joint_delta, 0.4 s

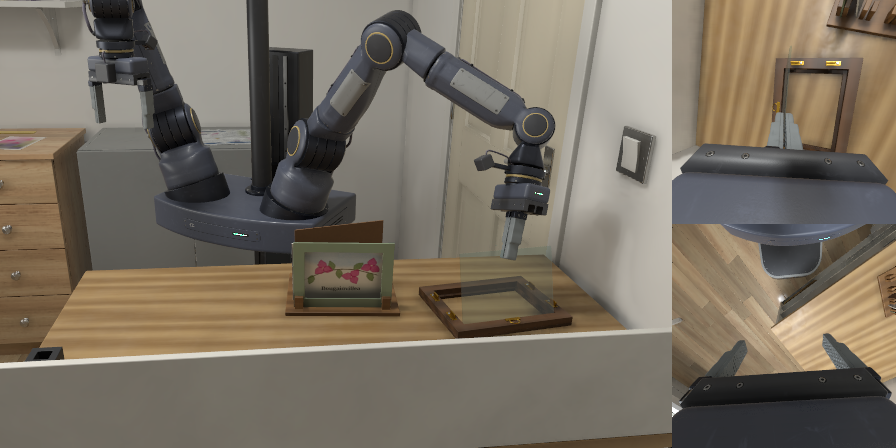R joints -28 13 9 92 -18 88 40, 369 -77 308, 0 0 -100, 0 100 0, 110. L joints 45 27 -43 76 43 66 28, 274 681 126, 40 -2 -92, -74 -59 -31, 2. Torso joints 523. Base. Camera 1299 786 547, -86 -37 -35, -40 92 2

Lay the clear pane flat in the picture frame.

R500501500499500500500500 L500499502508504490493498 B500500500
